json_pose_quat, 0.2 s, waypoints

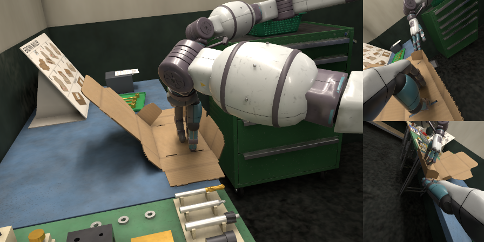R 781 -252 862, 0 -4 -100, 41 91 -4, 34, tips 72 128 92, 38 177 120, 6 188 128. L 831 107 873, 0 0 -100, -16 99 0, 38, tips 21 -28 153, 30 -87 154, 6 -86 154. Base. Camera 848 883 1243, 0 -93 -38, -100 3 -9
{"right": {"position": [0.781, -0.252, 0.862], "rotation": [0.005, 0.211, 0.977, -0.021], "gripper": 0.034, "thumb": [0.072, 0.128, 0.092], "index": [0.038, 0.177, 0.120], "middle": [0.006, 0.188, 0.128]}, "left": {"position": [0.831, 0.107, 0.873], "rotation": [0.000, 0.082, -0.997, 0.001], "gripper": 0.038, "thumb": [0.021, -0.028, 0.153], "index": [0.030, -0.087, 0.154], "middle": [0.006, -0.086, 0.154]}, "base": [0.000, 0.000, 0.000]}

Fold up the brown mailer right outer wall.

{"right": {"position": [0.736, -0.242, 0.828], "rotation": [0.012, 0.241, 0.969, 0.047], "gripper": 0.035, "middle": [0.006, 0.191, 0.124]}, "left": {"position": [0.831, 0.107, 0.859], "rotation": [0.003, 0.080, -0.997, 0.000], "gripper": 0.021, "thumb": [0.022, -0.034, 0.152], "index": [0.030, -0.084, 0.154], "middle": [0.006, -0.085, 0.154]}}
